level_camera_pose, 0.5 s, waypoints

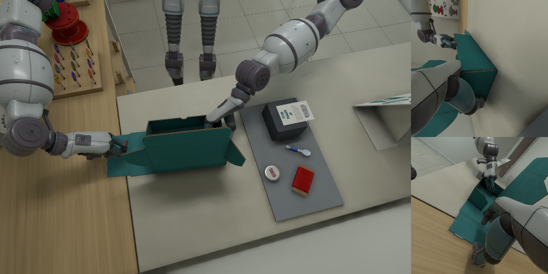R -285 782 276, 13 99 -3, 98 -13 15, 33, tips 23 21 138, 24 95 139, 8 54 93. L 89 786 316, 15 64 -75, 99 -5 15, 4, tips 21 -47 152, 30 -71 154, 6 -71 154. Base. Camera 1633, 4 92 40, 100 -4 0
R429696319513599497598487515033t500500500i500500500m500500500 L522697329515564425599495515004t500500500i500500500m500500500 B500500500

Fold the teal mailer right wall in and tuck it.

R429702320513599498598487513033 L522699329516561423599493515000t503484494i500509497m500506498
